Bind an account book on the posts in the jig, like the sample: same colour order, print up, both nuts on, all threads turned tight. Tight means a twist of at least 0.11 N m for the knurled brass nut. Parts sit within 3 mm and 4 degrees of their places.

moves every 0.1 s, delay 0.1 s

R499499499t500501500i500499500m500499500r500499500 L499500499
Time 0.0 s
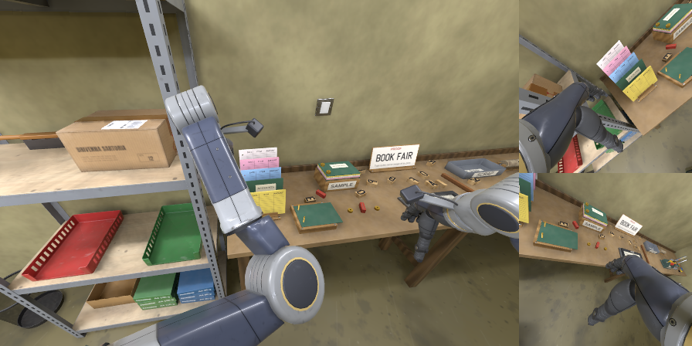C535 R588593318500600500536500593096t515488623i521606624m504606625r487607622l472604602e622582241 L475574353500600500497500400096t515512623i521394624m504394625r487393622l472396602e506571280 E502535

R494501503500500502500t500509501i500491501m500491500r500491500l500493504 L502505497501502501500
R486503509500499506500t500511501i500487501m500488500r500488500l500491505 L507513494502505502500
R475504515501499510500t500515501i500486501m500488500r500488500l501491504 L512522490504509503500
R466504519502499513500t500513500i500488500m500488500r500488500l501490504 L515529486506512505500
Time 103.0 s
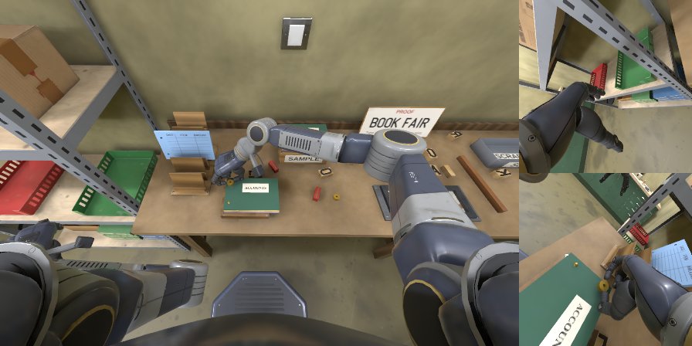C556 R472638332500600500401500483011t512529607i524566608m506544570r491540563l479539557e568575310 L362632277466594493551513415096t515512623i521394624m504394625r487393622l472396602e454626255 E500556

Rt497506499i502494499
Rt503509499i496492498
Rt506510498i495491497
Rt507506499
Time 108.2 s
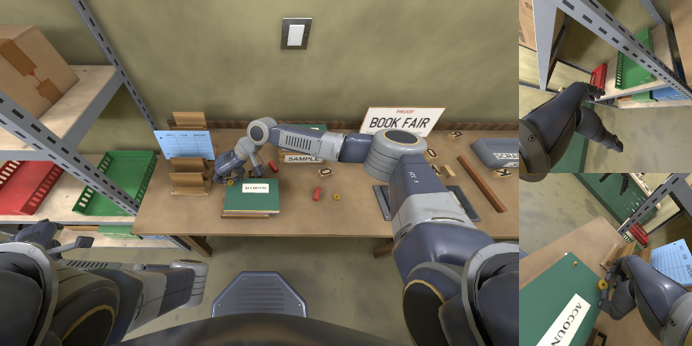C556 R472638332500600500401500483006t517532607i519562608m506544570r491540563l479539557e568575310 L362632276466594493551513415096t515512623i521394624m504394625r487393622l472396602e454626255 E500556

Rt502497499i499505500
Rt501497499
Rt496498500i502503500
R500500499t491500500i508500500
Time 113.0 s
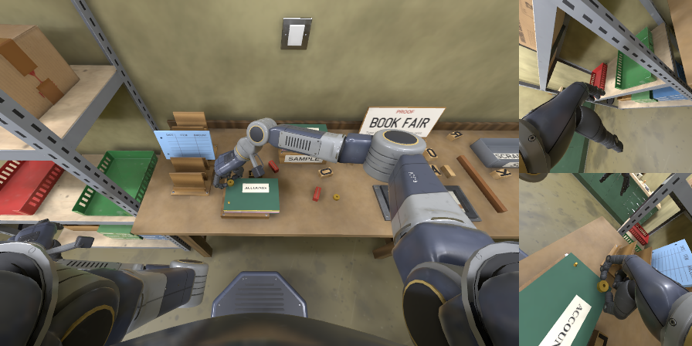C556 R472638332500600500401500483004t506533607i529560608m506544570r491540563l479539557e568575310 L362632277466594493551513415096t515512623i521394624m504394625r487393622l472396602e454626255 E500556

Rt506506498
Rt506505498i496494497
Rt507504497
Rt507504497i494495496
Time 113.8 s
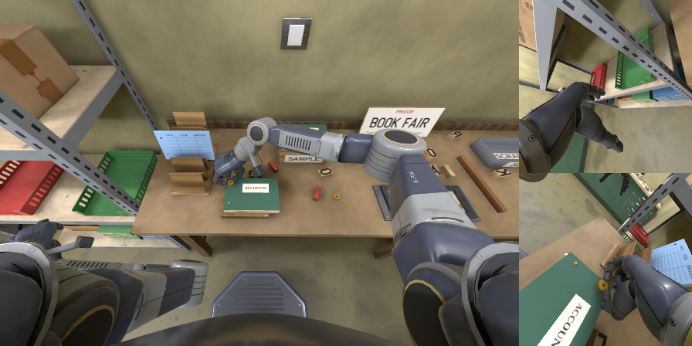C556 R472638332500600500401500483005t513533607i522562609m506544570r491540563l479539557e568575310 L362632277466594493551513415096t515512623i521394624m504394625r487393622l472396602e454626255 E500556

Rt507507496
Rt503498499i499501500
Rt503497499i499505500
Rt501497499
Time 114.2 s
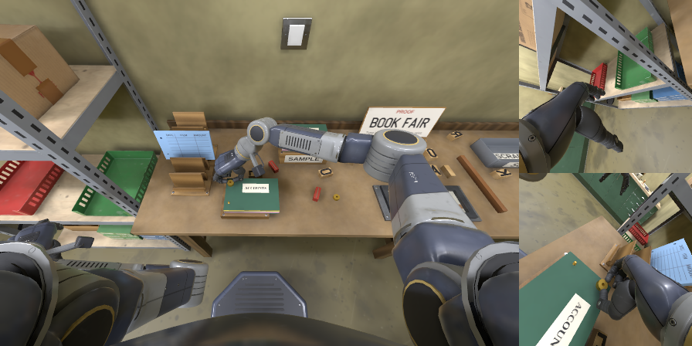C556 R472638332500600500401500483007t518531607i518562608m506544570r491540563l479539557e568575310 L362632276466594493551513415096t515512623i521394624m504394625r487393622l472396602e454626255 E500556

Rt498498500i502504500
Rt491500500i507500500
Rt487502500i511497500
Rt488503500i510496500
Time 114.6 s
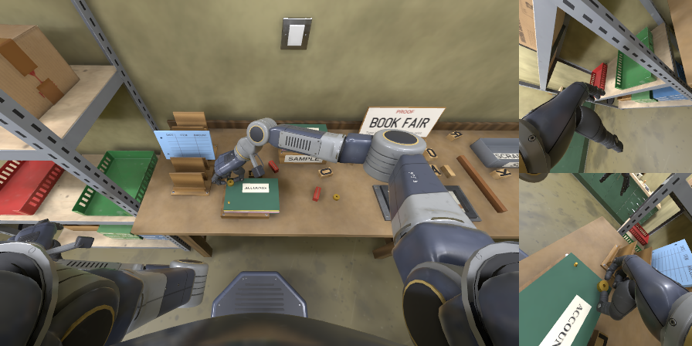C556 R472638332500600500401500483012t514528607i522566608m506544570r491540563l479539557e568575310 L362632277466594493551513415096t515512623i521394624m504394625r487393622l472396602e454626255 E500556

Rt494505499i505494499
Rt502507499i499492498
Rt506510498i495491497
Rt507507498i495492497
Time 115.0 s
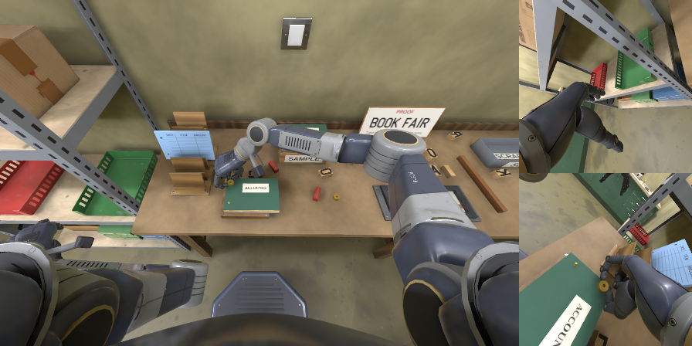C556 R472638332499600500401500483002t507535606i529559607m506544570r491540563l479539557e568575310 L362632277466594493551513415096t515512623i521394624m504394625r487393622l472396602e454626255 E500556

hold
Rt507504498i496494497
Rt507504498i495495497
Rt508504497i494495496
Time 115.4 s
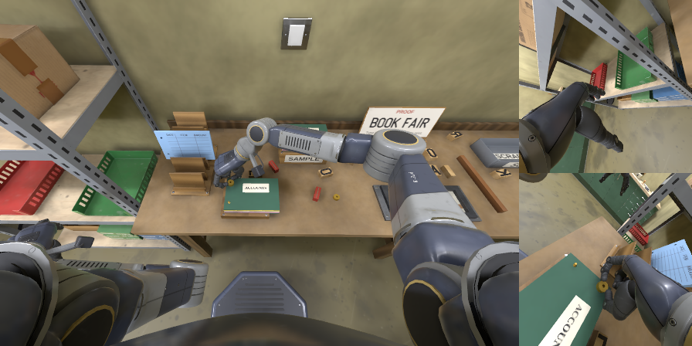C556 R472638332499600500401500483002t509534606i527559608m506544570r491540563l479539557e568575310 L362632277466594493551513415096t515512623i521394624m504394625r487393622l472396602e454626255 E500556

Rt508505497i494495497
Rt509505496i495494496
Rt508506496
Rt507506496
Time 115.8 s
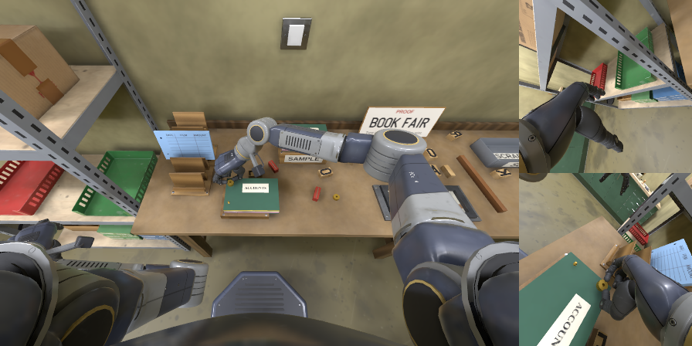C556 R472638332500600500401500483005t515533607i520562608m506544570r491540563l479539557e568575310 L362632277466594493551513415096t515512623i521394624m504394625r487393622l472396602e454626255 E500556

Rt503498499i498500500
Rt503498499i499503500
Rt502497499i499505500
Rt499498500i500505500
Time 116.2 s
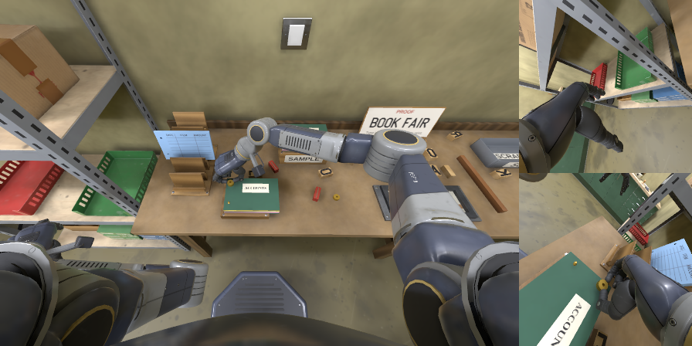C556 R472638332500600500401500483008t518530607i518563608m506544570r491540563l479539557e568575310 L362632276466594493551513415096t515512623i521394624m504394625r487393622l472396602e454626255 E500556

Rt494499500i505502500
Rt489501500i510498500
Rt487502500i512495500
Rt491504500i507495500
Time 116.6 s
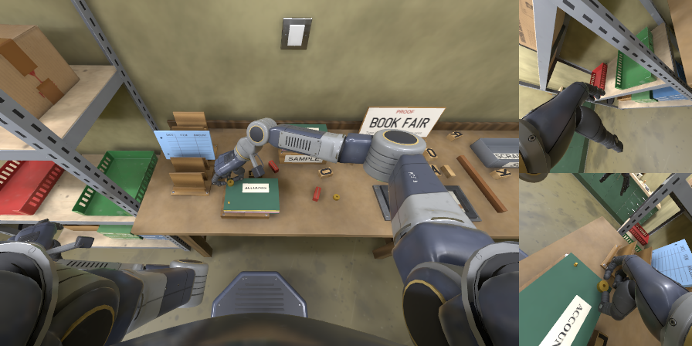C556 R472638332500600500401500483011t513529606i523566608m506544570r491540563l479539557e568575310 L362632277466594493551513415096t515512623i521394624m504394625r487393622l472396602e454626255 E500556

Rt499506499i501493499
Rt505509498i496491497
Rt507509498i495491497
Rt506505499
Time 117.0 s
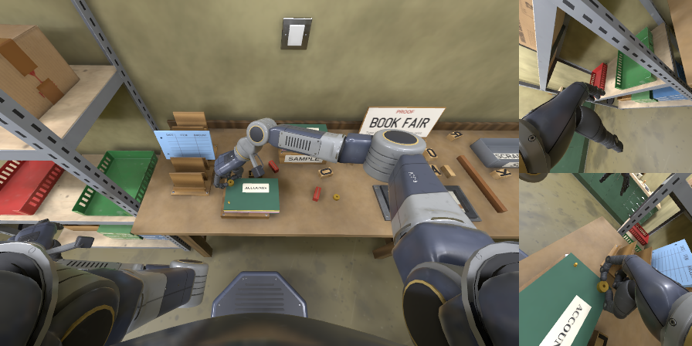C556 R472638332499600500401500483001t507535606i529558608m506544570r491540563l479539557e568575310 L362632277466594493551513415096t515512623i521394624m504394625r487393622l472396602e454626255 E500556

Ri495494497
Rt507504498
Rt508504497i495495496
Rt509504497i495495496
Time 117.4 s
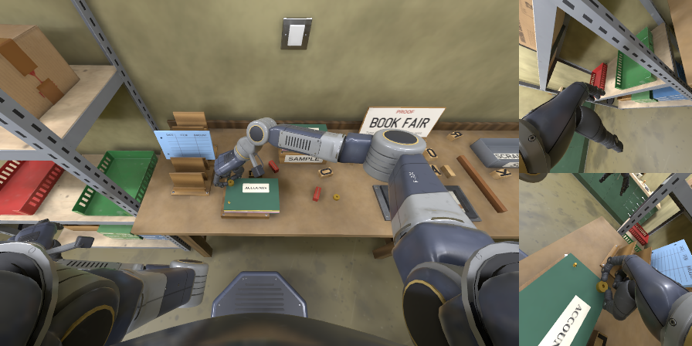C556 R472638332499600500401500483002t509534607i526559608m506544570r491540563l479539557e568575310 L362632277466594493551513415096t515512623i521394624m504394625r487393622l472396602e454626255 E500556

Rt509505497i494494496
Rt509505496
R500501497t508506496i497493496
Ri499493497
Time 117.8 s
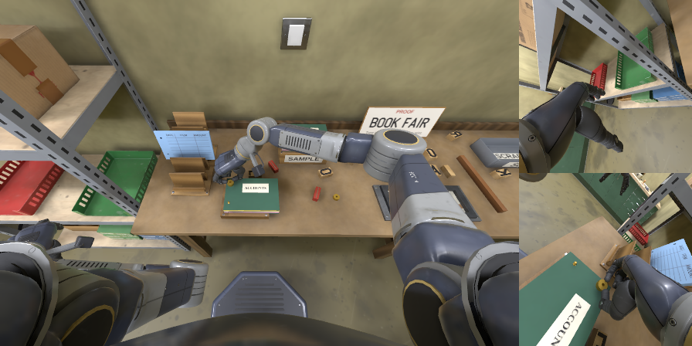C556 R472638333500600500401500484005t515533607i519562608m506544570r491540563l479539557e568575310 L362632277466594493551513415096t515512623i521394624m504394625r487393622l472396602e454626255 E500556

Rt503498499i499502500
Rt502497499i499505500
Rt501497499
Rt497498500i503503500
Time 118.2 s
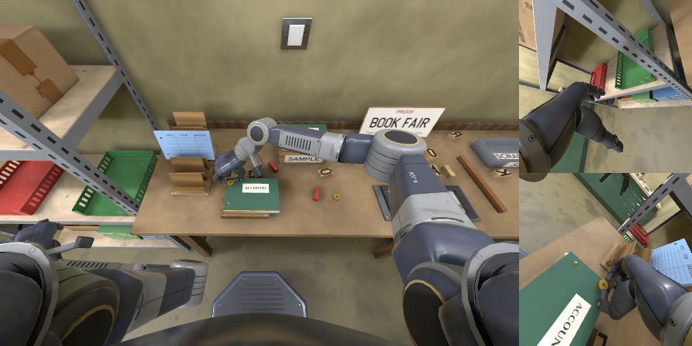C556 R472639332500600500401500483009t518530606i518564608m506544570r491540563l479539557e568575310 L362632276466594493551513415096t515512623i521394624m504394625r487393622l472396602e454626255 E500556

Rt491500500i508500500
Rt488502500i512497500
Rt489503500i509495500
Rt496505500i504494500
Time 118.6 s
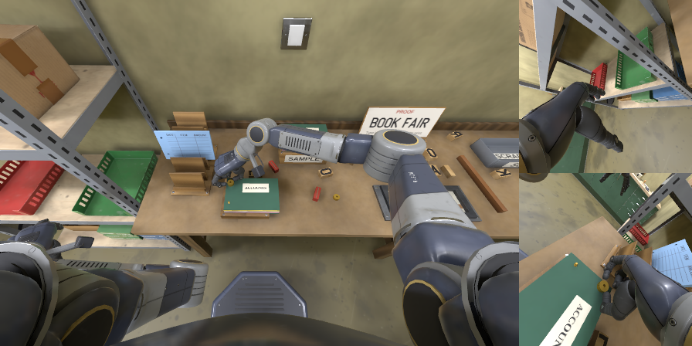C556 R472639332500600500401500483010t508530606i527565608m506544570r491540563l479539557e568575310 L362632277466594493551513415096t515512623i521394624m504394625r487393622l472396602e454626255 E500556

Rt502508499i498492498
Rt506510498i495491497
Rt506506498
Rt506505498i495494497
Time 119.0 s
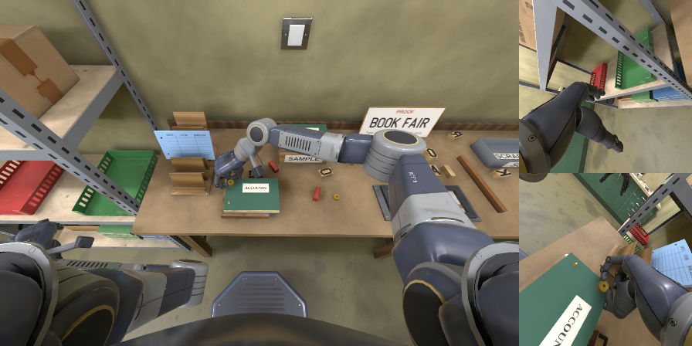C556 R472639332499600500401500483001t507535606i528559608m506544570r491540563l479539557e568575310 L362632277466594493551513415096t515512623i521394624m504394625r487393622l472396602e454626255 E500556

Rt507504498
Rt508504497i495494496
Rt508504497i495495496
Rt509505497
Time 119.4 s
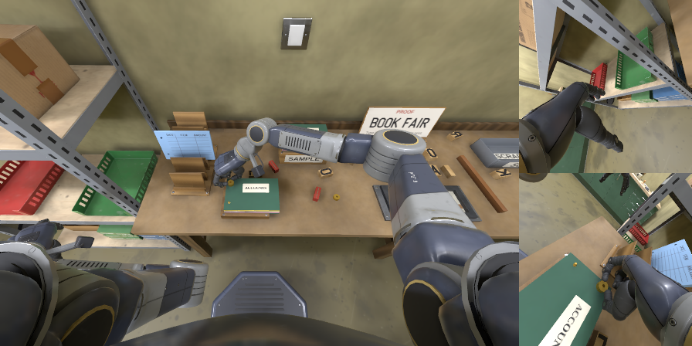C556 R472638332500600500401500483003t509534607i525560608m506544570r491540563l479539557e568575310 L362632277466594493551513415096t515512623i521394624m504394625r487393622l472396602e454626255 E500556

Rt509505496i495494496
Rt509506496
Ri498492497
Rt504498499i499500500
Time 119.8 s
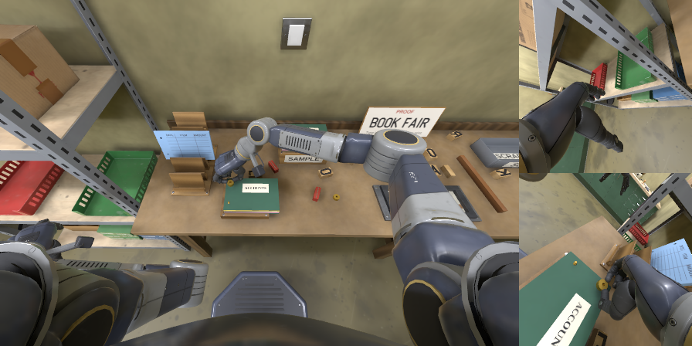C556 R472638332500600500401500483006t515532607i518562608m506544570r491540563l479539557e568575310 L362632276466594493551513415096t515512623i521394624m504394625r487393622l472396602e454626255 E500556

Rt503497499i500504500
Rt502497499i499505500
Rt498498500i501504500
Rt493500500i506501500
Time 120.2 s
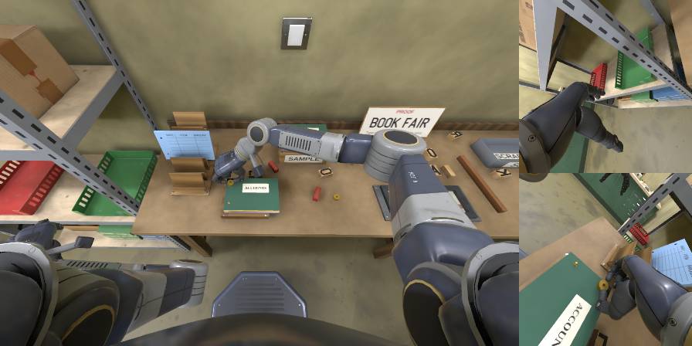C556 R472639332500600500401500483011t519529606i517565608m506544570r491540563l479539557e568575310 L362632276466594493551513415096t515512623i521394624m504394625r487393622l472396602e454626255 E500556

Rt488501500i511498500
Rt488503500i511496500
Rt493504500i506495500
Rt500507499i500493499
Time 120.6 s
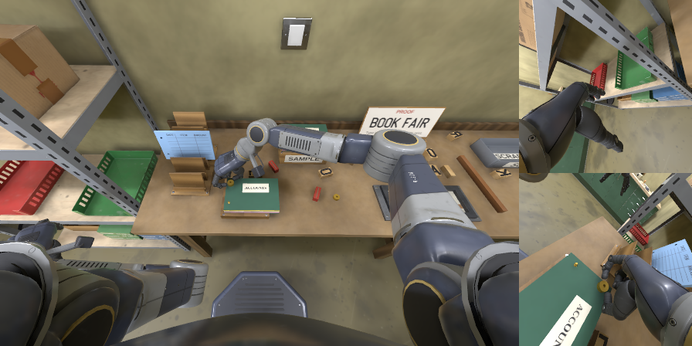C556 R472639332500600500401500483008t506530607i529564608m506544570r491540563l479539557e568575310 L362632277466594493551513415096t515512623i521394624m504394625r487393622l472396602e454626255 E500556

Rt505509498i495491497
Rt506509498i495491497
Rt506505499i496494498
Ri496494497
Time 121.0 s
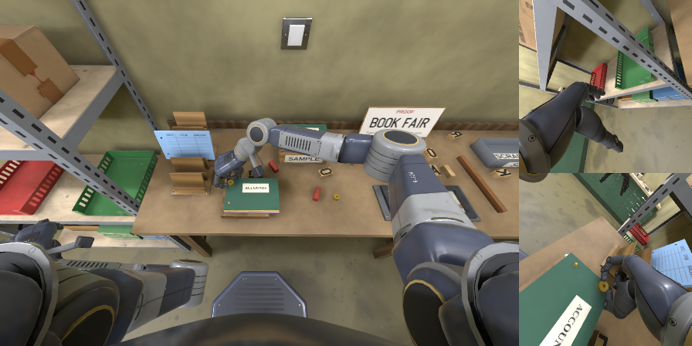C556 R472638332499600500401500483001t507536607i528559608m506544570r491540563l479539557e568575310 L362632277466594493551513415096t515512623i521394624m504394625r487393622l472396602e454626255 E500556

Rt507504497i495494496
Rt508504497i495495496
Rt509505497i495495496
Rt509505496i495494496
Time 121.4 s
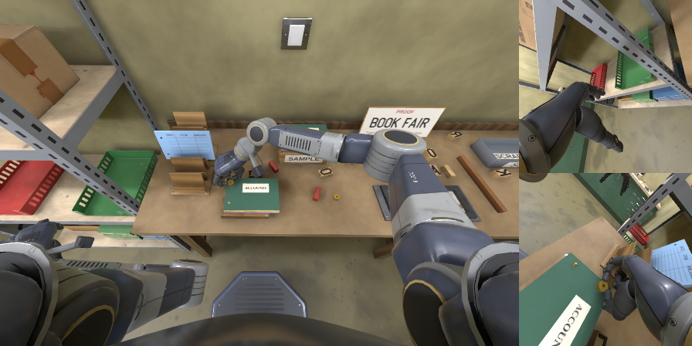C556 R472638332500600500401500483003t510534607i524561608m506544570r491540563l479539557e568575310 L362632277466594493551513415096t515512623i521394624m504394625r487393622l472396602e454626255 E500556

Rt509506496
Rt508506496i498493497
Rt506507496
Rt503498499i500503500
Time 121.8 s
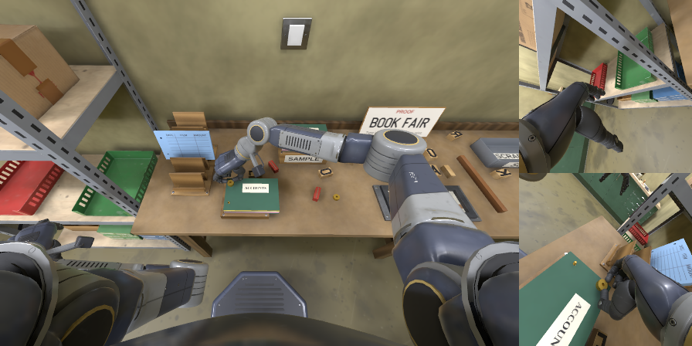C556 R472638333499600501401500484006t517532607i518561608m506544570r491540563l479539557e568575310 L362632276466594493551513415096t515512623i521394624m504394625r487393622l472396602e454626255 E500556

Rt502497499i499505500
Rt501497499i500506500
Rt496498500i504503500
R500500499t490500500i509499500
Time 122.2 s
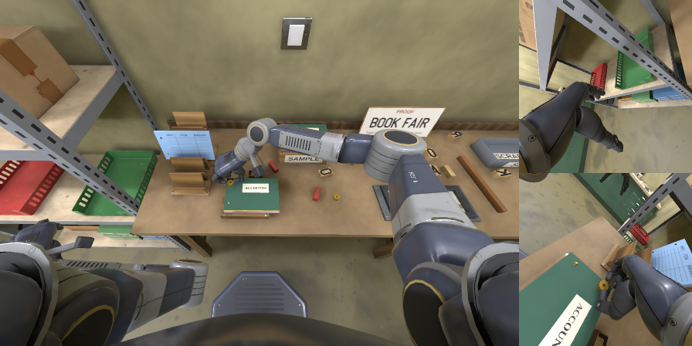C556 R472639332500600500401500483011t518529606i518566608m506544570r491540563l479539557e568575310 L362632276466594493551513415096t515512623i521394624m504394625r487393622l472396602e454626255 E500556

Rt487502500i512496500
Rt490504500i508495500
Rt497506499i502494499
Rt504508499i497492498
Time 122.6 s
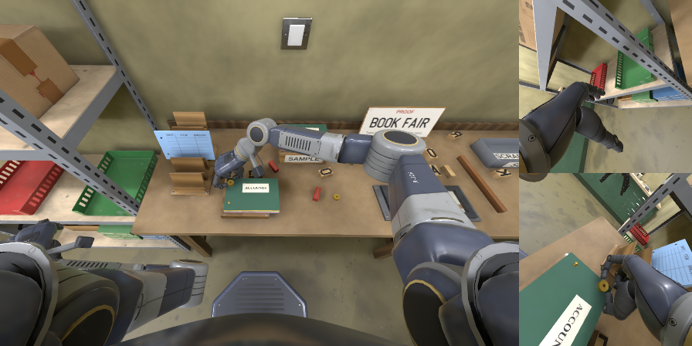C556 R472639332500600500401500483007t505531606i530562608m506544570r491540563l479539557e568575310 L362632277466594493551513415096t515512623i521394624m504394625r487393622l472396602e454626255 E500556

Rt507510498i495491497
Rt506506499
Rt506505498i496494497
Rt507504498i495494497
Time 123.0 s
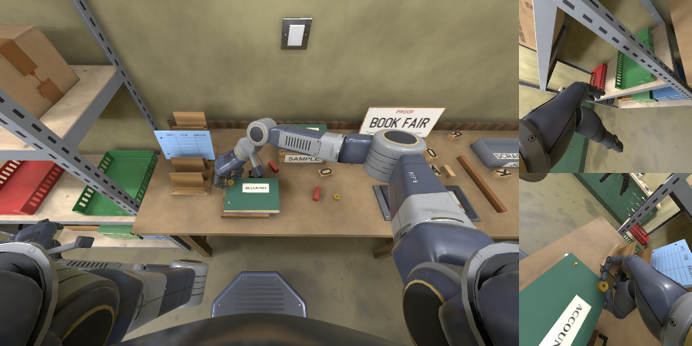C556 R472638332499600500401500483001t508536607i528559608m506544570r491540563l479539557e568575310 L362632277466594493551513415096t515512623i521394624m504394625r487393622l472396602e454626255 E500556

Rt507504497i494494496
Rt508504497i494494496
Rt508505496i495494496
Rt508506496i496493496
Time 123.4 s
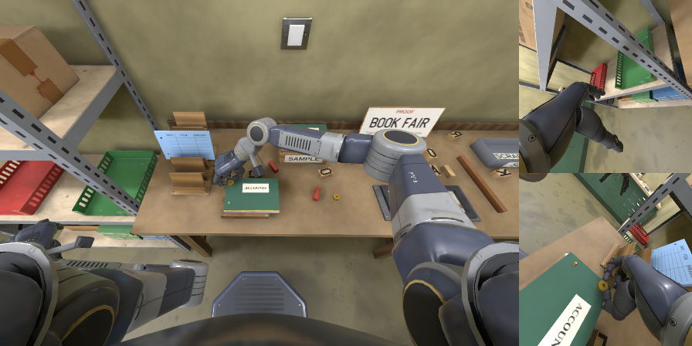C556 R472638332500600500401500483004t512533607i522561609m506544570r491540563l479539557e568575310 L362632277466594493551513415096t515512623i521394624m504394625r487393622l472396602e454626255 E500556

Rt508506496
hold
Rt503498499i499501500
Rt502497499i499505500
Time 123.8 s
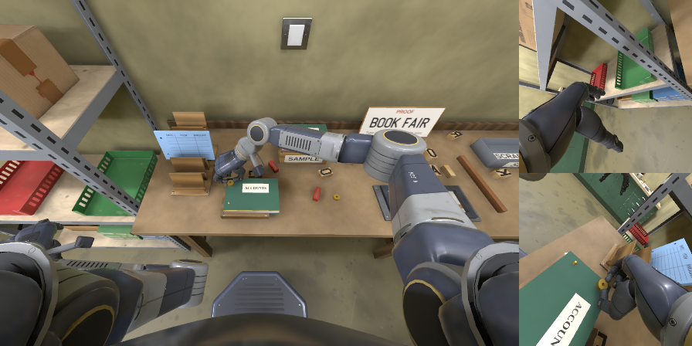C556 R472639333500600500401500483006t518532607i518561608m506544570r491540563l479539557e568575310 L362632276466594493551513415096t515512623i521394624m504394625r487393622l472396602e454626255 E500556

Rt501497499
Rt497498500i502504500
Rt492500500i507500500
Rt488502500i512497500
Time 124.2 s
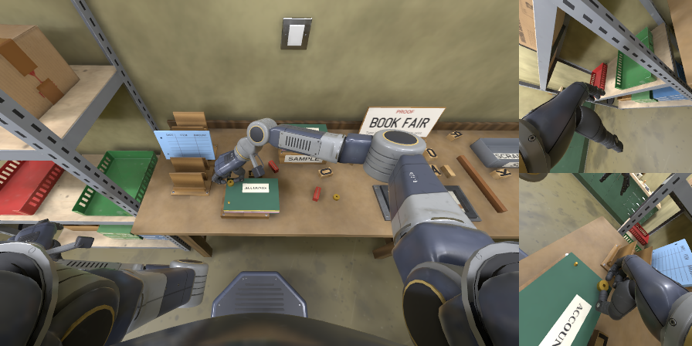C556 R472639332500600500401500483012t517528606i519566608m506544570r491540563l479539557e568575310 L362632277466594493551513415096t515512623i521394624m504394625r487393622l472396602e454626255 E500556

Rt489503500i511495500
Rt494504500i505494499
Rt501507499i498492498
Rt505509498i494491497
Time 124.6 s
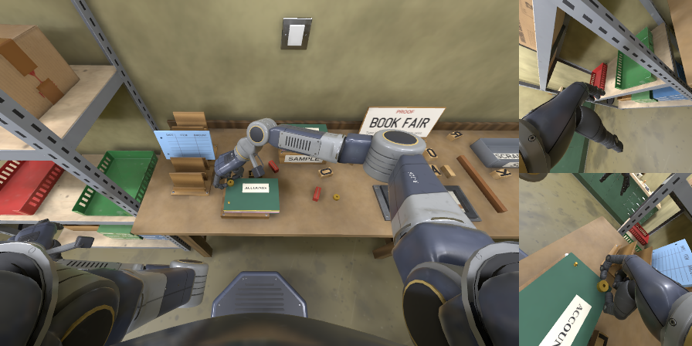C556 R472639332499600500401500483005t505532606i530561608m506544570r491540563l479539557e568575310 L362632277466594493551513415096t515512623i521394624m504394625r487393622l472396602e454626255 E500556

Rt507507498
hold
Rt507505498i496494497
Rt507505498
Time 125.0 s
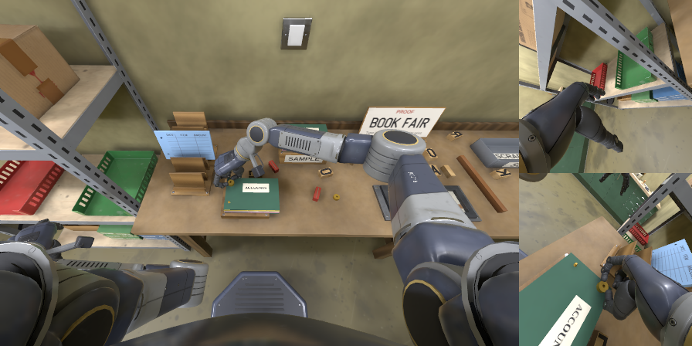C556 R472639332499600500401500483002t508535606i527559608m506544570r491540563l479539557e568575310 L362632277466594493551513415096t515512623i521394624m504394625r487393622l472396602e454626255 E500556

Rt508505497i495495496
Rt509505497i495495497
Rt509505496i494494496
Rt508506496
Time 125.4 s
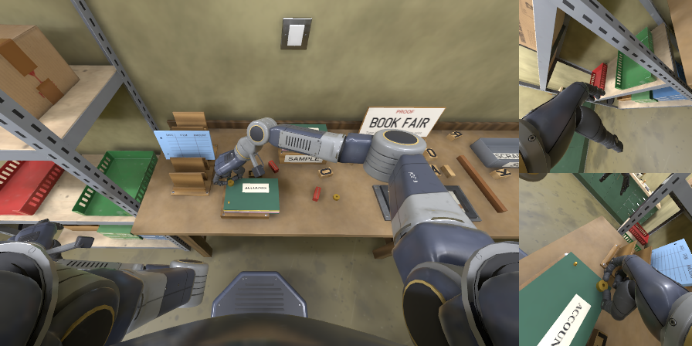C556 R472638332500600500401500483005t512533607i522562609m506544570r491540563l479539557e568575310 L362632277466594493551513415096t515512623i521394624m504394625r487393622l472396602e454626255 E500556

Rt507506496
Rt503498499i499500500
Rt503498499i500503500
Rt502497499i499505500
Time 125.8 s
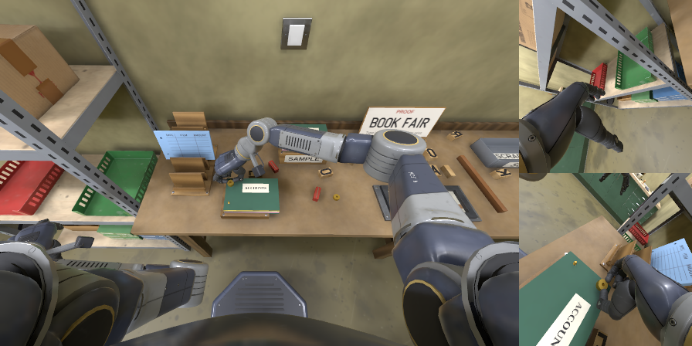C556 R472639332500600500401500483007t518531607i518562608m506544570r491540563l479539557e568575310 L362632276466594493551513415096t515512623i521394624m504394625r487393622l472396602e454626255 E500556

Rt499498500i500505500
Rt494499500i505502500
Rt489501500i510498500
Rt487502500i512496500
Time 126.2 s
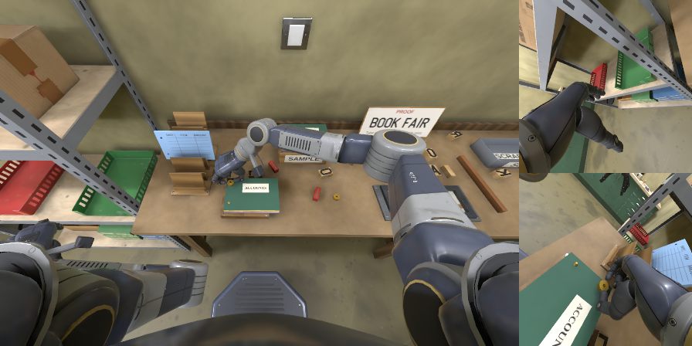C556 R472639332500600500401500483012t515529607i520567608m506544570r491540563l479539557e568575310 L362632277466594493551513415096t515512623i521394624m504394625r487393622l472396602e454626255 E500556

Rt491504500i507495500
Rt498506499i501493499
Rt505509498i496491497
Rt507509498i495491497
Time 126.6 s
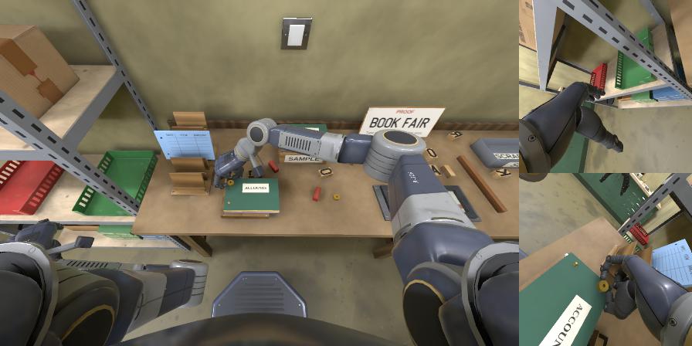C556 R472639332499600500401500483003t506533606i529560608m506544570r491540563l479539557e568575310 L362632277466594493551513415096t515512623i521394624m504394625r487393622l472396602e454626255 E500556

Rt506505499
Rt506505498
Rt507504498i495494497
Rt508504497i494495496
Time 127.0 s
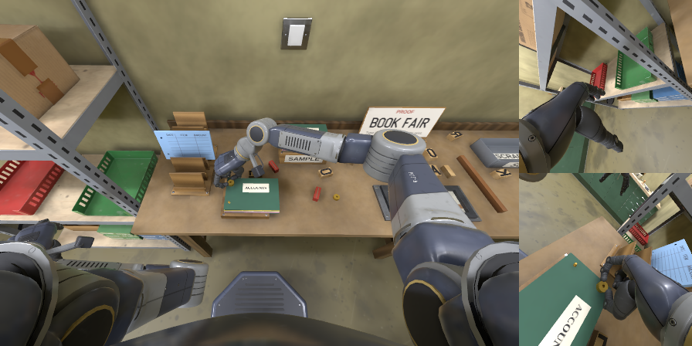C556 R472638332499600500401500484001t508535606i528558608m506544570r491540563l479539557e568575310 L362632277466594493551513415096t515512623i521394624m504394625r487393622l472396602e454626255 E500556

Rt509504497i494495496
Rt509505497i495495496
Rt509505496i496494496
Rt508506496
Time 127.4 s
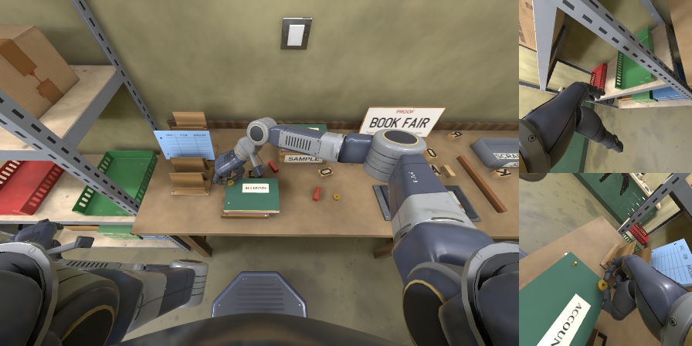C556 R472638333500600500401500483004t513533607i521562609m506544570r491540563l479539557e568575310 L362632277466594493551513415096t515512623i521394624m504394625r487393622l472396602e454626255 E500556

Rt507506496
Rt503498499i499502500
Rt503496499i500505500
Rt501496499i499505500
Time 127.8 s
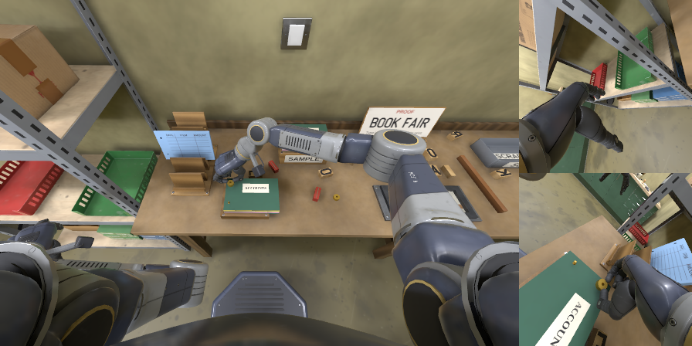C556 R472639333500600500401500483007t518531607i518562608m506544570r491540563l479539557e568575310 L362632276466594493551513415096t515512623i521394624m504394625r487393622l472396602e454626255 E500556

Rt497498500i503503500
Rt491500500i508500500
Rt487502500i512497500
Rt489503500i509495500
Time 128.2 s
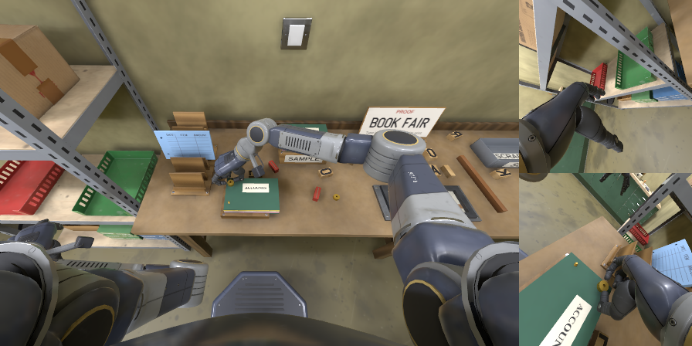C556 R472639332500600500401500483011t513529606i523566608m506544570r491540563l479539557e568575310 L362632277466594493551513415096t515512623i521394624m504394625r487393622l472396602e454626255 E500556

Rt496505500i504494500
Rt503508499i498492498
Rt506510498i495491497
Rt506507499
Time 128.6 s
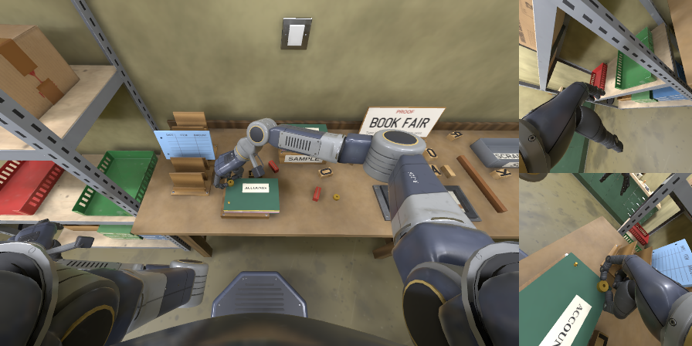C556 R472639332499600500401500483002t507535606i529559608m506544570r491540563l479539557e568575310 L362632277466594493551513415096t515512623i521394624m504394625r487393622l472396602e454626255 E500556

R501500499t506505498i495494497
hold
Rt508504497i495494496
Rt508504497i495494496
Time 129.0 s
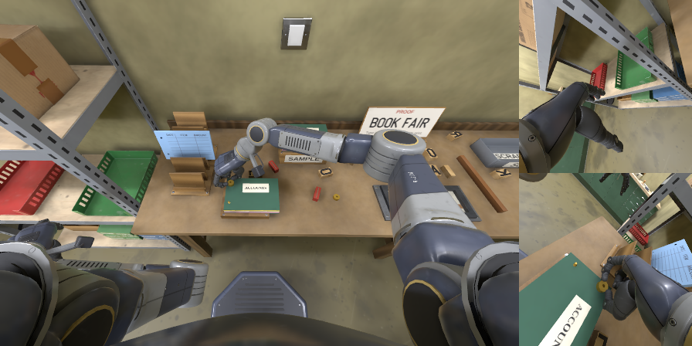C556 R472639332499600500401500483002t508535606i526559608m506544570r491540563l479539557e568575310 L362632277466594493551513415096t515512623i521394624m504394625r487393622l472396602e454626255 E500556

Rt509505497i495494496
Rt509505497i495494497
Rt509505497
Rt508506496
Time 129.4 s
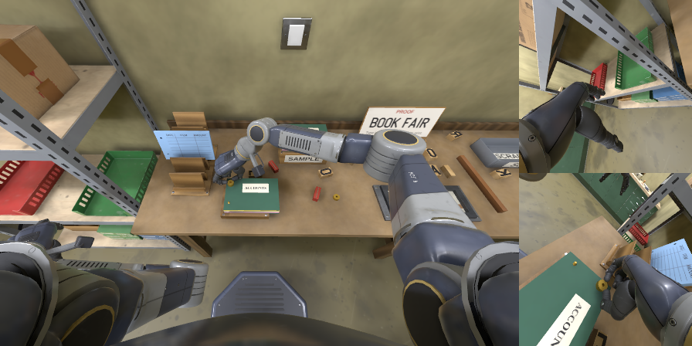C556 R472638333499600500401500484005t513533607i520562608m506544570r491540563l479539557e568575310 L362632277466594493551513415096t515512623i521394624m504394625r487393622l472396602e454626255 E500556

Rt505498499i499501500
Rt503497499i499504500
Rt503496499i499506500
Rt499498500i501504500
